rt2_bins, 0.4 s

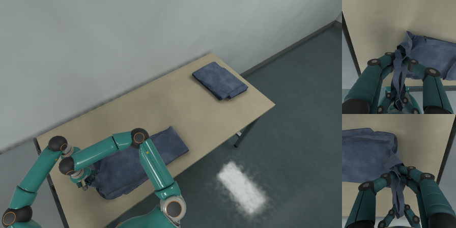R 441 30 176, 0 -3 -100, 2 100 -3, 2, tips 0 -14 144, 12 6 144, -12 5 146. L 564 26 173, 0 -6 -100, -1 -100 6, 2, tips 0 16 144, 12 -2 147, -12 -3 146. Base. Camera -5 -122 1195, 44 -35 -83, -59 -81 3

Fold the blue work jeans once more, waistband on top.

0 127 106 150 126 128 128 255 128 128 128 128 128 128 128 128 128 128 106 150 128 128 128 255 128 128 128 128 128 128 128 128 128 128 128 128
